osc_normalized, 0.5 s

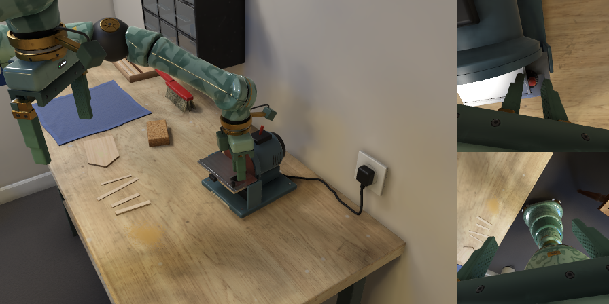R 410 39 425, 0 0 -100, 0 -100 0, 110. L 591 386 121, 3 2 -100, 45 -89 0, 26. Camera 771 -436 764, -20 80 -57, 97 23 -2

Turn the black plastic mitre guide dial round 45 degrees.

[0.000, 0.000, 0.000, 0.000, 0.000, 0.000, -1.00, -0.002, 0.003, 0.000, 0.000, 0.000, 0.000, 1.00]
